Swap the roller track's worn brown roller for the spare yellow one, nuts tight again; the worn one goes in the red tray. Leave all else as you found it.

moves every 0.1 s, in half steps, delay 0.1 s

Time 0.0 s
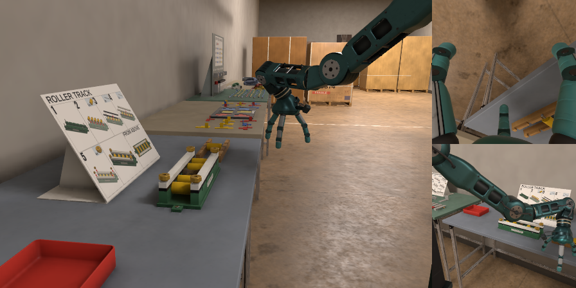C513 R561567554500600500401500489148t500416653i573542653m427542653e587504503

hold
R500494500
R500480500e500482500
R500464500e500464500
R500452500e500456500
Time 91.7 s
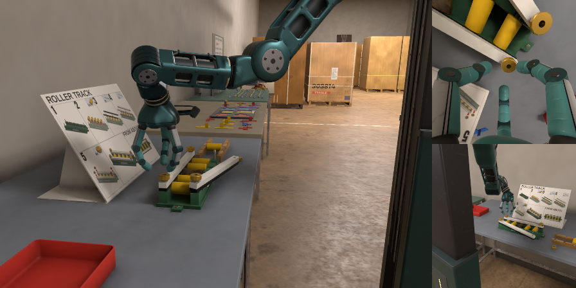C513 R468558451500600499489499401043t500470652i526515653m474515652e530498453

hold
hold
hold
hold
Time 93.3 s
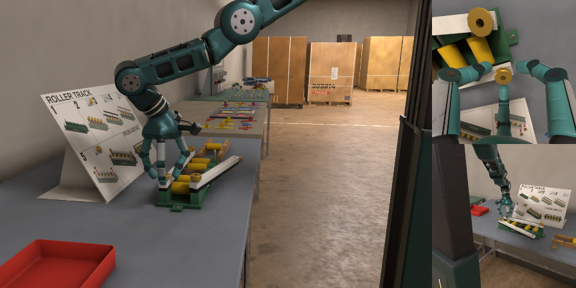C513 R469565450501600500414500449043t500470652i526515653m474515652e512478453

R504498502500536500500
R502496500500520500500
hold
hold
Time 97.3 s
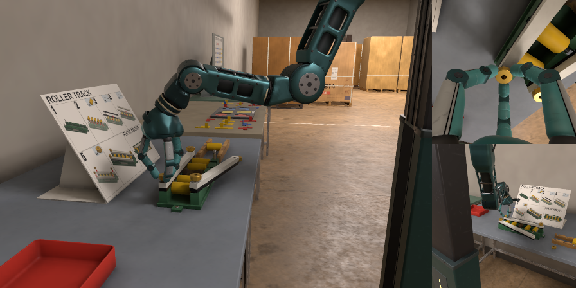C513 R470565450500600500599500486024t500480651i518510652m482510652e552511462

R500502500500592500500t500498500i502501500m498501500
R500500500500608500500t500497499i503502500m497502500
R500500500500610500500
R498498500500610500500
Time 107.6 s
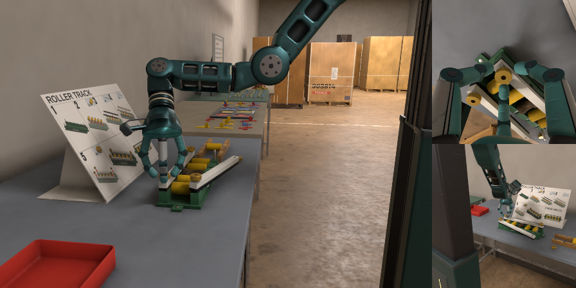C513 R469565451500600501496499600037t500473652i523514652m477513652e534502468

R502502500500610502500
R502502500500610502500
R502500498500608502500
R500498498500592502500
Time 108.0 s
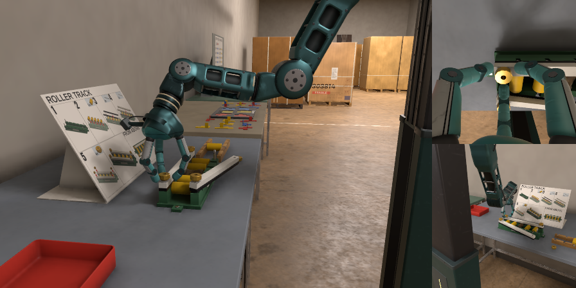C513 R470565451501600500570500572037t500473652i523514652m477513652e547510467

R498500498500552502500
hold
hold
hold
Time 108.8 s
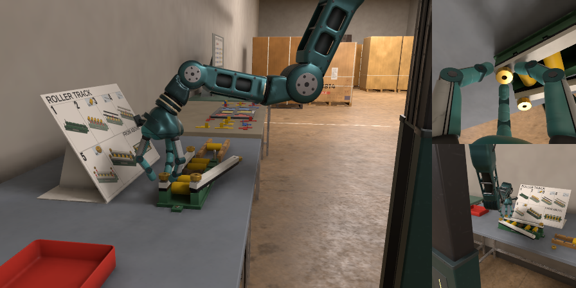C513 R470565450500600499593501536037t500473652i523514652m477513652e552511465

hold
hold
hold
Rt500504500i496498500m503498500
Rm504498500
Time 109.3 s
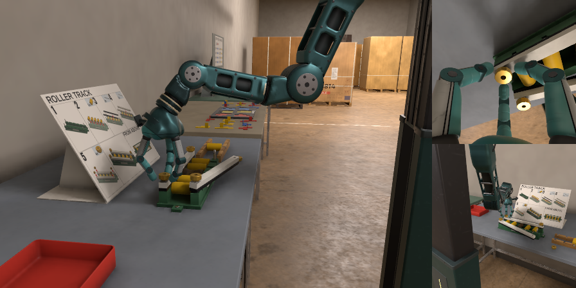C513 R470565451500600499593500536037t500473652i523513652m477513652e552512465

Rt500504500i496498500m504498500
Rt500504500i496498500m504498500
Rt500501500i497498499m502499499
Rt500506497i491495496m508495496
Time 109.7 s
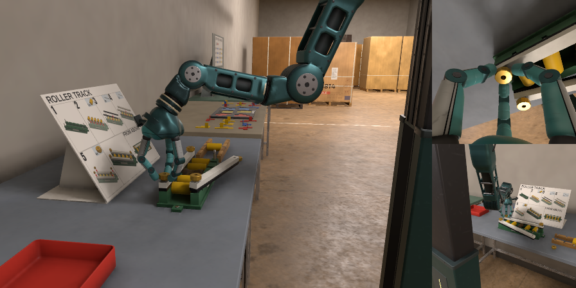C513 R470565450500600499593501536026t500478652i519511653m481511652e552512465

Rt500511495i486492492m514492493
Rt500509496i489494494m510494495
R500498498500484500500t500509497i488493494m511493495
R502498498502444498500t500509496
R502498500500408498500
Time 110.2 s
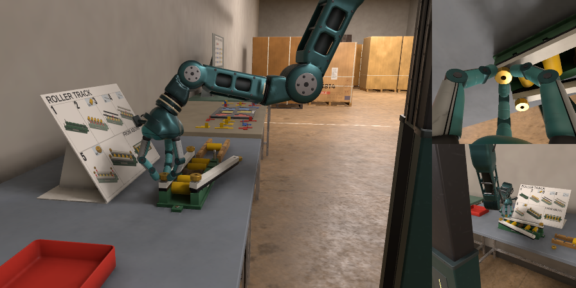C513 R470565451500600500589500545022t500480651i517510651m484509651e552511465

R502498500500392500500t500510496i487492493m511494494
R502498500498388500500t500511495i485491492m513492493
R502498500498386500500t500513494i483490490m515491491
R502498500500386500500t500514494i482489490m516491491
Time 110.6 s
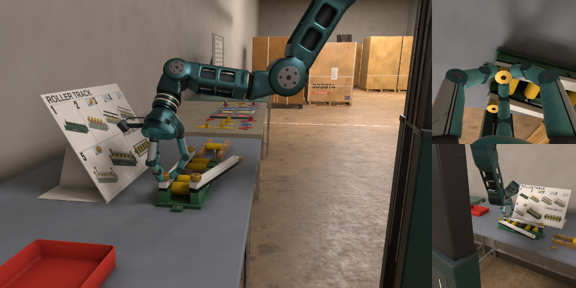C513 R470565451500600500531500595021t500480651i517510651m484509651e543508468

R502498500500386500500
R502498500500388500500
R502498500500388500500
R502498500500388500500
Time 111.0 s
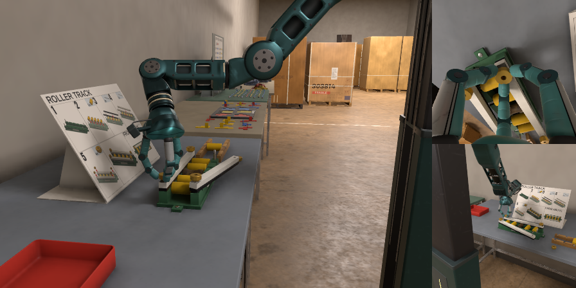C513 R469565450499600500450499587021t500481651i516509651m484509651e528498468

R502498500502386500500
R502498500502388500500
R502498500502388500500
R502498500502388500500
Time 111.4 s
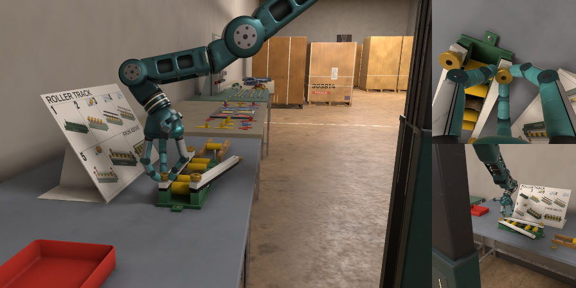C513 R469565450498600500402498521021t500481651i516509651m484509651e516485462

R502498500502386500500
R502498500502386500500
R502498500502388500500
R502498500502388500500m517490490
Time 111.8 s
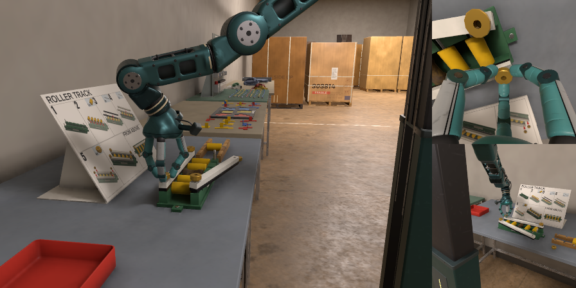C513 R470565450499600499420498441021t500481651i516509651m484509651e516484455

R502498500502388500500
R502498500502388500500
R502498500502388500500
R502498500500386500500
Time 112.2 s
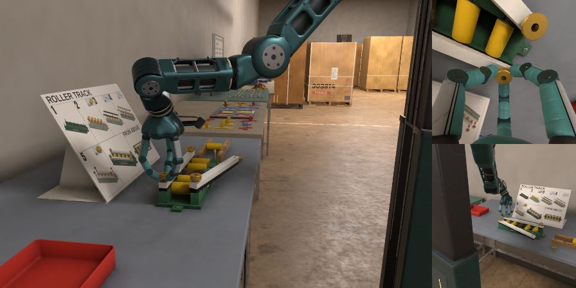C513 R470565450500600499489500401021t500481651i516509651m484509651e529496452

R500498500500386502500
R502498500500386502500
R502498500498388502500
R500500500498388502500t500512494i484491491m517491491
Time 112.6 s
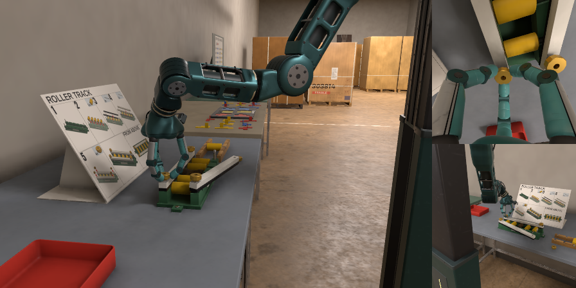C513 R470565450501600501567500426021t500481652i516509651m484509651e543506456

R502498500498386502500
R500498500498400502500
R500498500498442502500
Rt500513494i483490490m517490490
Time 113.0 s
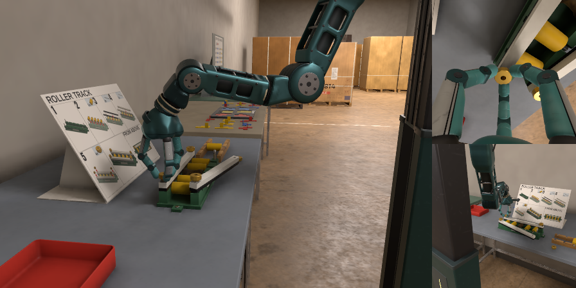C513 R470565451501600501600499491021t500480651i516509651m484509651e551511462

hold
hold
R500498500498504502500t500509496i489493494m512493494
R500498500498510502500t500502499i497498499m503498499
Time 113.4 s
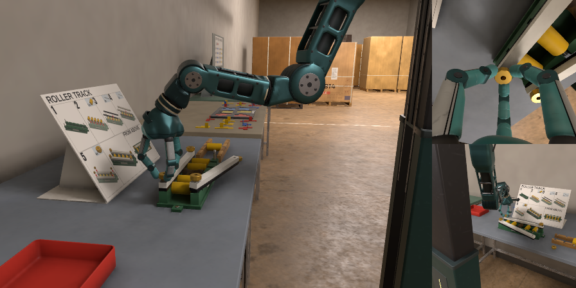C513 R470565451500600501600500494021t500480651i516509651m484509651e552511462

R500498498498518500500t500499500i501500500m499500500
R500498498500530500500t500499500i501501500m499501500
R500500500500560498500t500498500i501501500m498501500
R500500500500592498500t500498500i502501500m498501500
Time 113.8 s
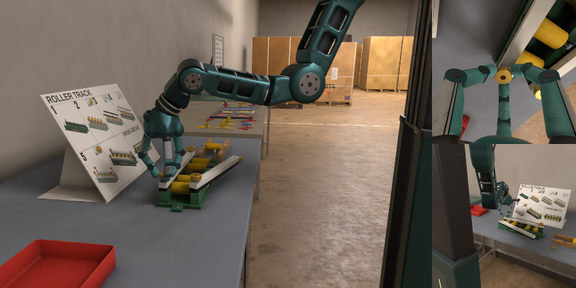C513 R470564450500600500597500475025t500478652i518510652m482510652e552511462

R500500498500608500500t500496500i503502500m497502500
R498500498502610500500
R498500500502610500500t500498500i503502500m498501500
R498500500500610500500m498501500
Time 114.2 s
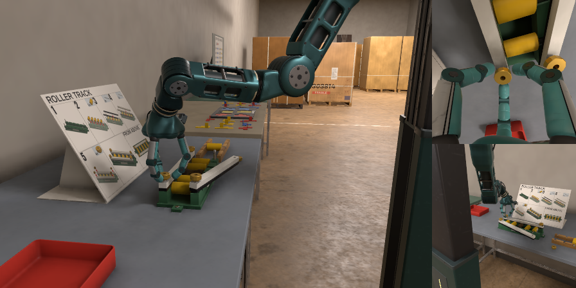C513 R470564450500600500551500414032t500474652i520512652m479512652e543507456

R500500500500610500500t500499500i502501500m498501500
R500498500500610498500i502501500
R500498500500610498500m499501501
R498498500500610500500
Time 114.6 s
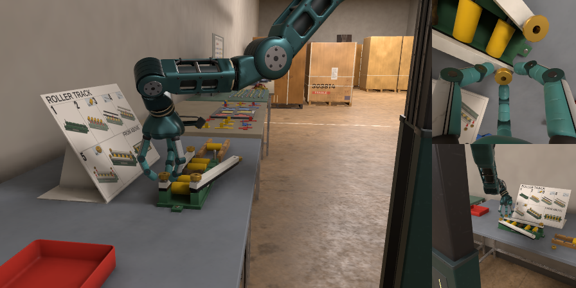C513 R470565450500600500472499404036t500473652i523513652m477513652e529497452

R498498500500608500500
R500498502498610500500
R500500502498610500500
R500500502498610500500
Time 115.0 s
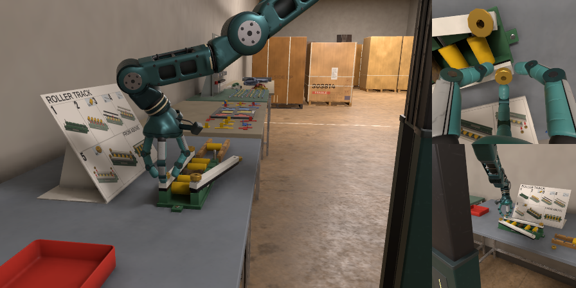C513 R470565450499600500411499454037t500473652i523514652m477514653e516484454

R500498502498610500500
R500500502498610500500
R500500502498610500500
R500502500498610500500
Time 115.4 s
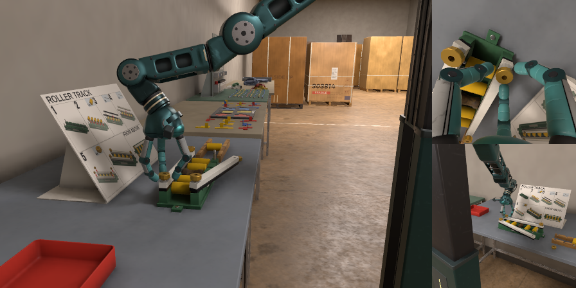C513 R470564450499600501406499534037t500473652i523514652m477514653e515483461

R500502500498610500500
R500500502500610500500
R502500502500610500500
R502502500500610502500
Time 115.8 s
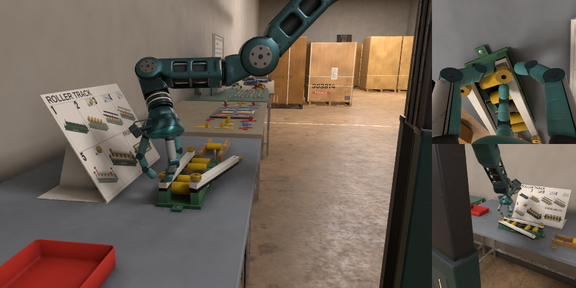C513 R470564451501600501460499592037t500473652i523514652m477514653e526496467

R502502500500610502500
R502500500500610502500
R500500500500610502500
R500500500500610502500
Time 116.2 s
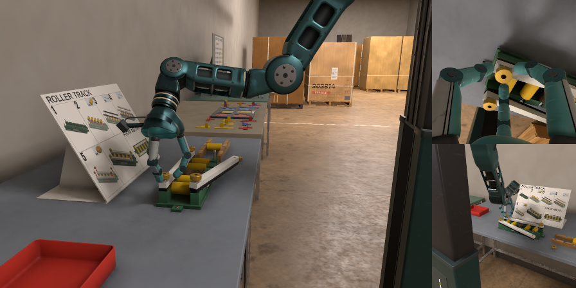C513 R470564451501600500540499592037t500473652i523514652m477514653e541506468

R502502500500610500500
R502502498500602500500
R498500498500564502500
hold
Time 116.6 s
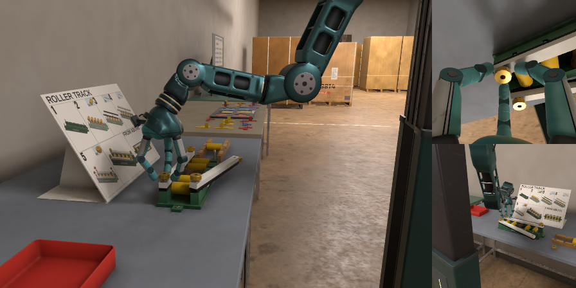C513 R470564450500600499592500540037t500473652i523514652m477514653e551511465

R500500500
hold
Rt500501501i498499501m503498500
Rt500504501i496498501m505497500
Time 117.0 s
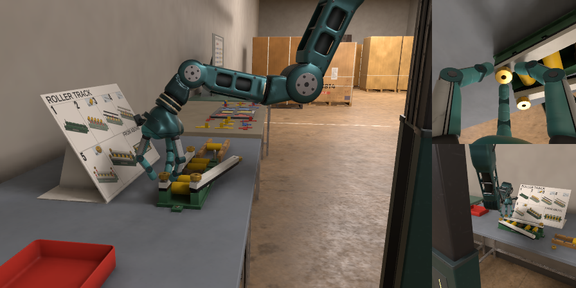C513 R470564450500600500593500536037t500473652i523514652m477513653e552511465

Ri496498500
Rt500506500i495497500m504497500
Rt500503498i496497498m504498498
Rt500508496i489494495m510494495
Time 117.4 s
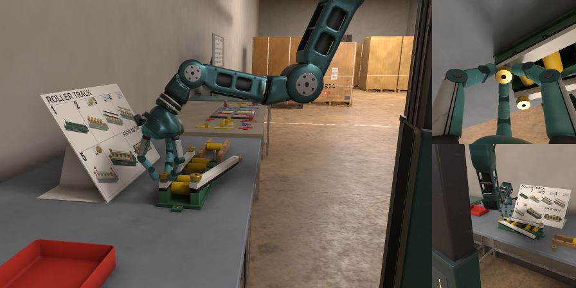C513 R470564450500600500593500536026t500479653i519511653m482510653e552511465

R500500500500494500500t500511495i486492493m514492493
R500500500500458500500t500512495i485491492m515491492
R500498502500416500500t500510496i487493494m513492494
R500498502500394500500t500511496i487492493m514492493
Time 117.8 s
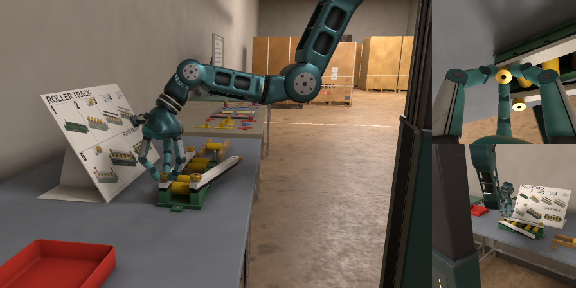C513 R470565450500600500583500555021t500480651i516509651m484509651e551511465

R500498500500390500500t500513495i485491492m515491492
R500498500500388500500t500514494i483490491m517490491
R500498500498386500500
R500498500498386500500t500512495i485491492m515491492
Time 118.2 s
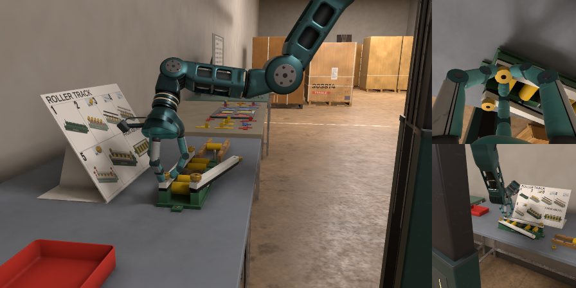C513 R470564451500600501516499599021t500480652i516509652m485509652e541506468

R500500498500388500500t500511495i486492493m513492493
R500500498502388500500t500510495i488492493m512493493
R500498498500388500500t500509496i489493494m511493494
R502498498500386500500i489493494m511493494
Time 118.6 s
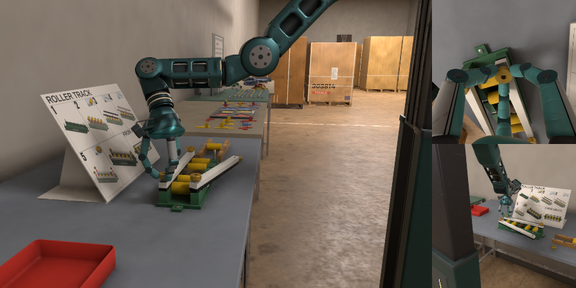C513 R470564451499600500438499578021t500480652i516509652m484509652e526496467

R502500498502386500500t500510496i489492494m511493494
R502498498502388500500i488492494m512492494
R502498498502388500500
R504500498504386500500
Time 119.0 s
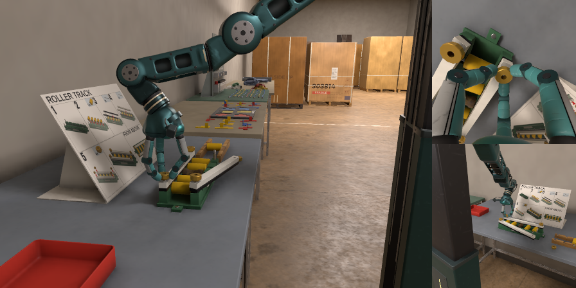C513 R469564451499600499400499507021t500481652i517510652m484509652e514483461

R502500498504384500500t500509496i489492494m512492494
R504500498502386500500i490493494m511493494
R504500500502386500500t500508497i490493495m511493494
R504500500502388502500i491494495m510493494
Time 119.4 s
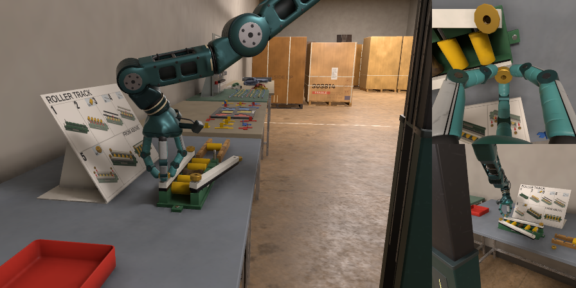C513 R469564450500600499428499430021t500480652i516509652m484509652e517485454

R504500500502386502500i491494495m510493494
R504500500502386502500i491494496m510493495
R504500502502386502500i492494496m510493495
R502500502502386502500i492494496m510493495
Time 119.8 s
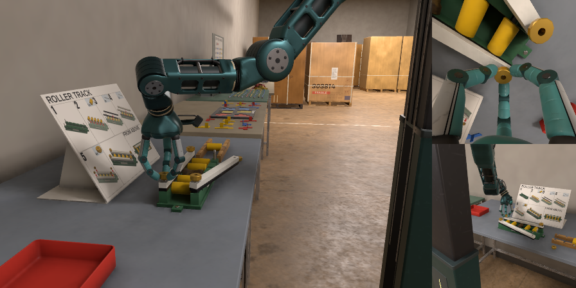C513 R470564450501600499504499400021t500480652i516509652m484509652e531498452

R502500502500386502500t500508497i492494496m510493495
R502500502500386504500i492494496m509493495
R502500502500386504500t500507497i493494496m508493496
R502500502498386502500i493494496m508494496
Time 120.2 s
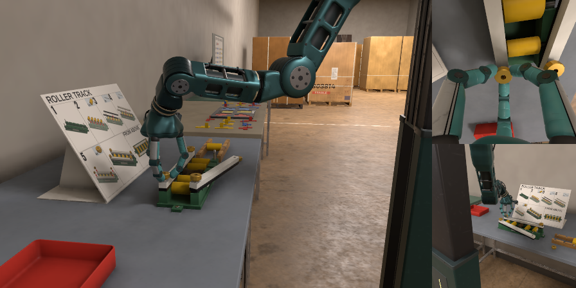C513 R470564450501600500577499436021t500480652i516509652m484509652e544507457

R502500502498392502500i493494496m508494496
R500498502498428504500i493494496m507494496
R500498502498472506500t500508497i493494496m508493496
Ri492494495m508493495
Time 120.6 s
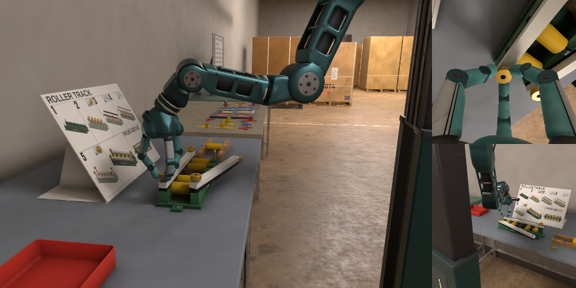C513 R470564450501600500600499493022t500480652i516509652m484509652e551511462

Rt500506497i496495497m505495497
R498498500500500500500t500505498i496496498m504495498
Rt500502499i498498499m502498499
Rt500499500i500500501m499500500
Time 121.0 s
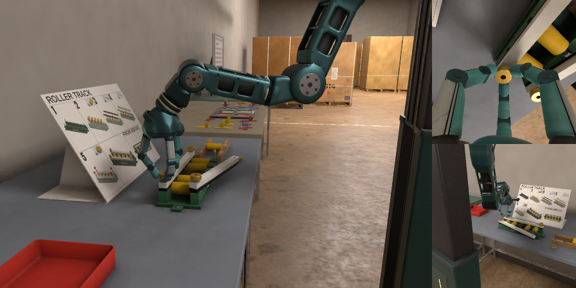C513 R470564450500600500600500494022t500479652i517510652m484509652e552511462

Ri501500500
Rt500498500i501501500m499501500
Rt500498500i502501499m498501500
R500500500t500495500i505503500m495503500
Rt500493500i507504500m493504500
Ri507504500m494504500
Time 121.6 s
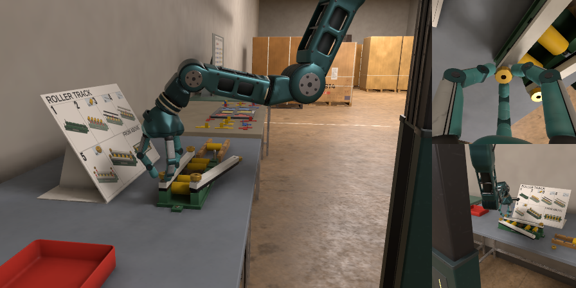C513 R470564450500600500600500494029t500476652i519511652m480511652e552511462

hold
Ri502501500
hold
hold
hold
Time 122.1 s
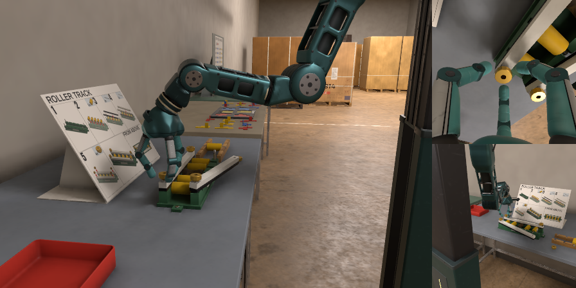C513 R470564450500600500600500494043t500470652i526515652m474515652e552511462

R500498500
R500488500
R500478502500502500500
R501476514500514500500
R505478528500530500500
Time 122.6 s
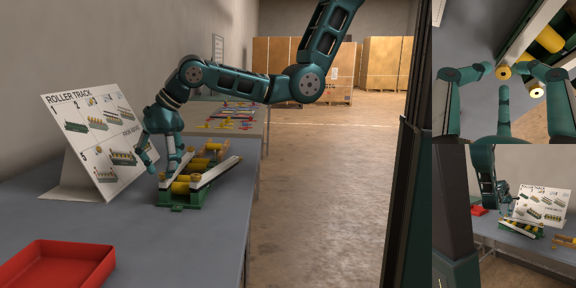C513 R470561451500600500600500492043t500470652i526515652m474515652e552511462

R508488550500550500500
R511496571500566500500
R512500587500582498500
R514500597500590498500
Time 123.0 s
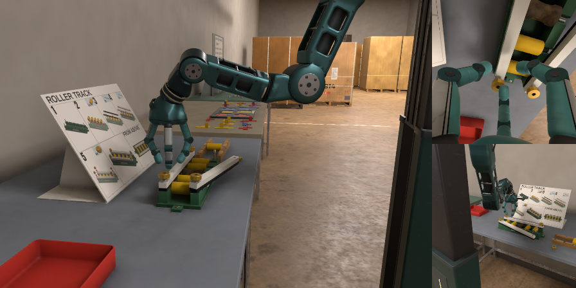C513 R472559463500600499589500453043t500470652i526515652m474515652e552512464

R514500601502594500500
R514502601502596500500
R514502601502596498500
R514500603502596498500
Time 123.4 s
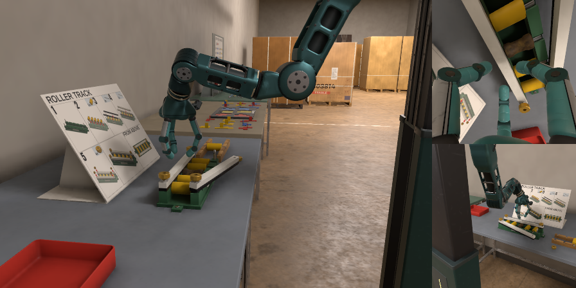C513 R475559484499600499537500407043t500470652i526515652m474515652e548510468

R514500603502596498500
R516500601500594498500
R514500595500590500500
R512502587502582500500
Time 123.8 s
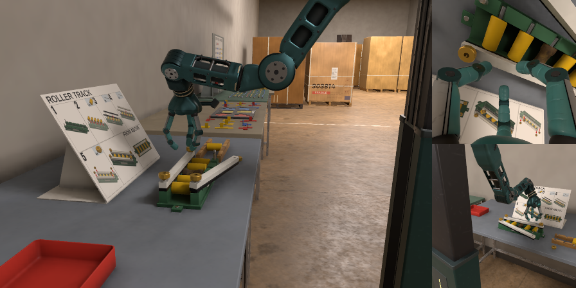C513 R478559506499600499468499405043t500470652i526515652m474515652e539505476

R511510569502568498500
R508518548500552498500
R503524526500532500500
R500524508500516500500
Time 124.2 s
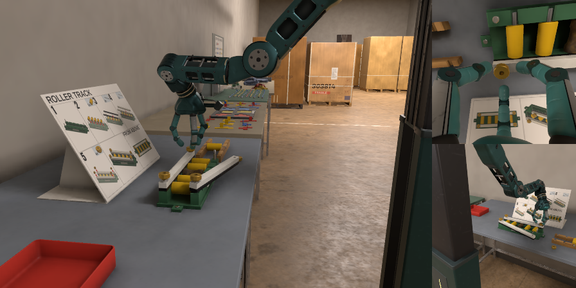C513 R480562519500600500429500430043t500470652i526515652m474515652e530498485

R500516500500534500500
R500506500502564502500
R500500500502582502500
R500500500500588502500
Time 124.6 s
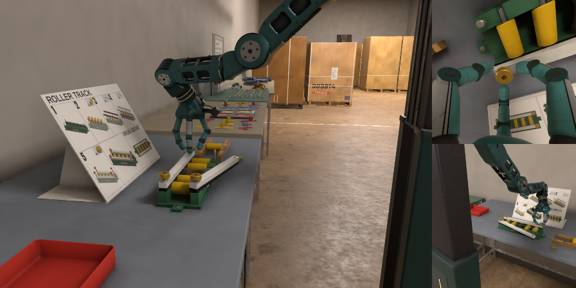C513 R480565520499600501409499458043t500470652i526515652m474515652e526492489

R500500502498588502500
R502498500498582502500
R502498500500554502500
R500498500500522500500
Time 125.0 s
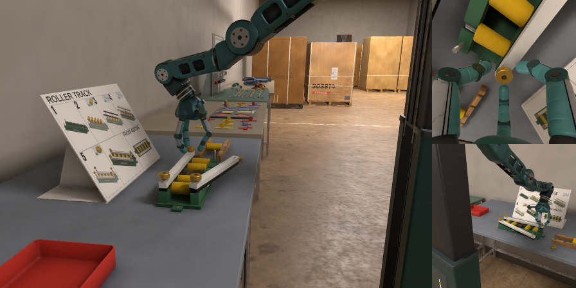C513 R480565520498600501402498518043t500470652i526515652m474515652e520484496

hold
R500500500
hold
hold
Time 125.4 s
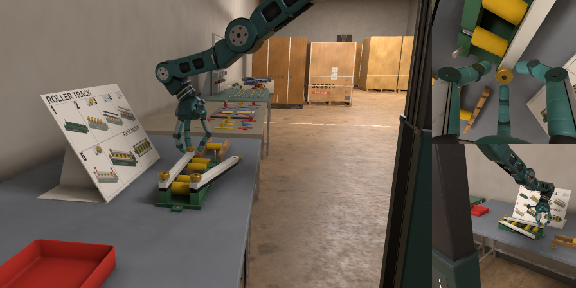C513 R480565520498600501402498522043t500470652i526515652m474515652e520482497

hold
hold
R498498500
hold
R498500500
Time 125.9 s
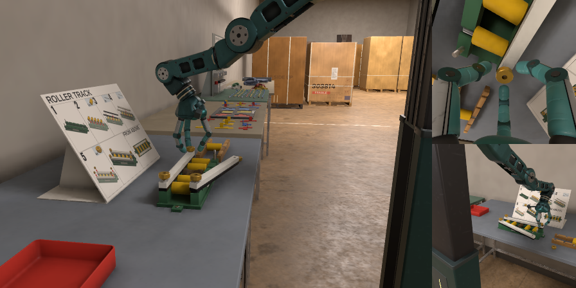C513 R480565520498600501402498522043t500470652i526515652m474515652e520482497

hold
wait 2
Rt500505500i496498500m504498500
Rt500510500i492495500m509495500
Rt500502499i497499499m503498499
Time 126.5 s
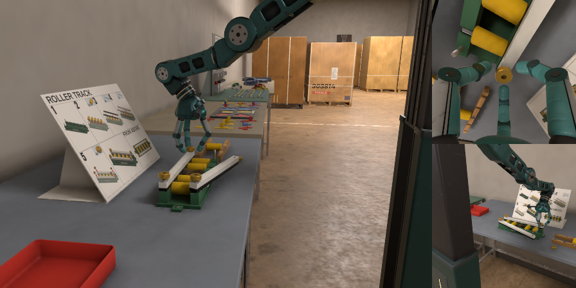C513 R480565520498600501402498522041t500471652i525515652m475515652e519482497

Rt500507497i491495496m510494496
Rt500503500i498499500m503498500
Rt500502501
Rt500498501i500500501m501500500
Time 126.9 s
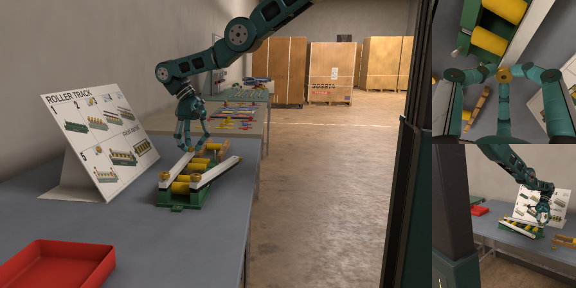C513 R480565520498600501402498522024t500479651i518510650m483510651e519482497

Rt500505497i492495496m509495495
Rt500508496i489493494m512493493
Rt500503498i495497497m506497497
R500498500500480500500t500504498i494496497m507496496
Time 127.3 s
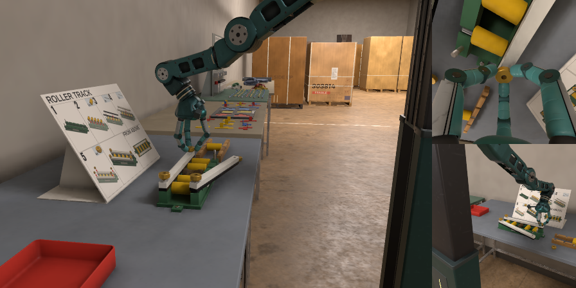C513 R480565520498600501402498522022t500480651i517510651m484509651e519482497

R500498500500440500500t500506498i492495496m509495495
R498498500500410498500t500507497i490494495m510494494
R498498498502398498500t500508497i489494494m511494494
R500500498502396498500t500509496i487493493m513493493
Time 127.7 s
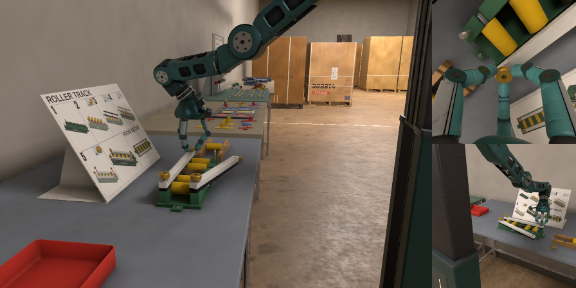C513 R480565520499600500403499474022t500480651i517510651m484509650e522487493

R500498498500396498500t500511495i485492492m515491492
R500498500500396498500
R500500500500398500500
R500500498502396502500
